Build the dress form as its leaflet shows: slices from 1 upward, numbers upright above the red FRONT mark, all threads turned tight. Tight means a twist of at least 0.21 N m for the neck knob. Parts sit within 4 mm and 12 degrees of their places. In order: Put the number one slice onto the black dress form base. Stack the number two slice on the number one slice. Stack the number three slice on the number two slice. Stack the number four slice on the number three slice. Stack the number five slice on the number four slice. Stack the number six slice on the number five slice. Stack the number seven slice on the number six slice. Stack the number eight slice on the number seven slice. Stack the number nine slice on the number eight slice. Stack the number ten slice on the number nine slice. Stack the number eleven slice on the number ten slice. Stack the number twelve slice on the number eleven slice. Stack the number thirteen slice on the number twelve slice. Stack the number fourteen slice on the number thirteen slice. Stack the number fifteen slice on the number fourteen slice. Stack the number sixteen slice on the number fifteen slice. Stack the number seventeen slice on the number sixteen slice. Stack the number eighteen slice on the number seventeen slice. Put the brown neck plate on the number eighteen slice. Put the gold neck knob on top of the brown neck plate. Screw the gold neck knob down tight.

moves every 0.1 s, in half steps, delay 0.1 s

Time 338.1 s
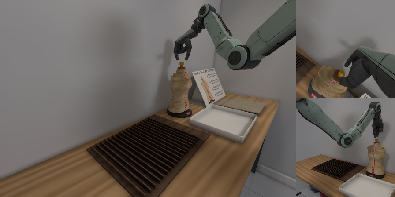C518 R556510474500600500423500564025t519526649i520587650m508552589r487548580e603509398

R448482456500488500500
R433490443500484500500
R427496434499482499500
R430500432500482500500
R433500429499482501500
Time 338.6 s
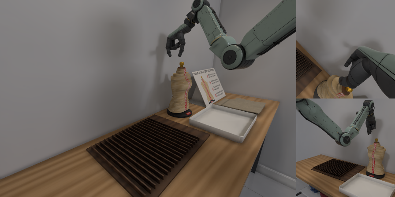C518 R541505461501600500416500554025t519526649i520587650m508552589r487548580e595509395

R435500426499482501500
R444500432500484500500
R452500440500486500500
R464500454499490501500
R478500469497492500500
